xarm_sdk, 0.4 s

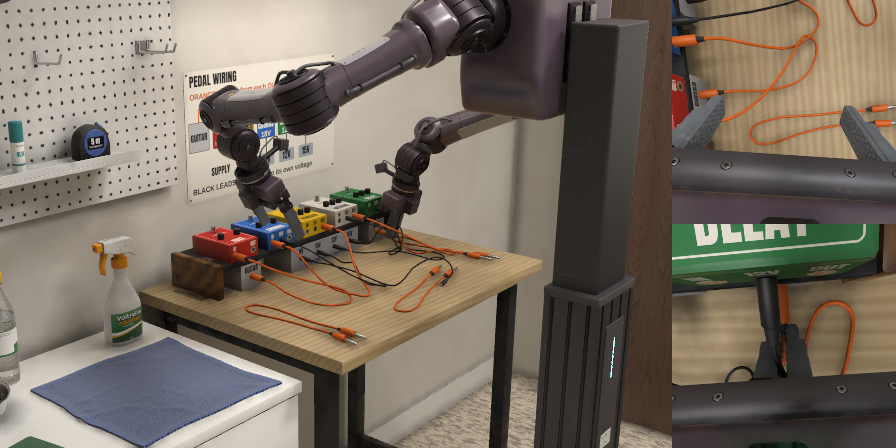R 531 -240 33, 28 0 -96, 0 -100 0, 5. L 443 264 183, -9 -46 -88, -98 21 0, 110. Base. Camera -835 1639 741, 61 -74 -28, -77 -64 1
right.set_servo_cartesian([531.3, -239.8, 32.6, 179.7, -16.5, 0.3])
right.set_gripper_position(35)
left.set_servo_cartesian([442.9, 264.5, 183.2, -179.8, -28.2, -102.0])
left.set_gripper_position(850)
base.move(0.0, 0.0, 0.0)

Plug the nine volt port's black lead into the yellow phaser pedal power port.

right.set_servo_cartesian([535.5, -239.9, 34.4, 180.1, -17.8, -0.2])
right.set_gripper_position(0)
left.set_servo_cartesian([446.1, 264.3, 181.7, -180.0, -28.2, -101.9])
base.move(0.3, 0.0, 0.1)
